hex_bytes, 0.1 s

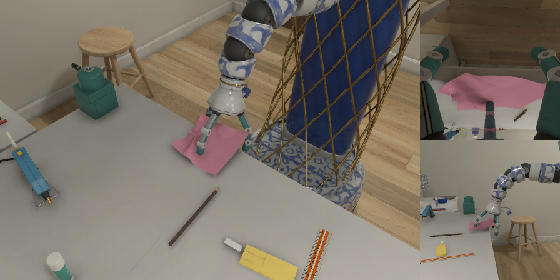R 23 628 650, -19 95 -24, 41 -15 -90, 132, tips 0 -74 147, 64 37 147, -64 37 146. Camera 618, 0 69 72, 100 -1 0

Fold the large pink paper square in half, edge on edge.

7F58018058008008001538008138007DF7F180981E7EE806
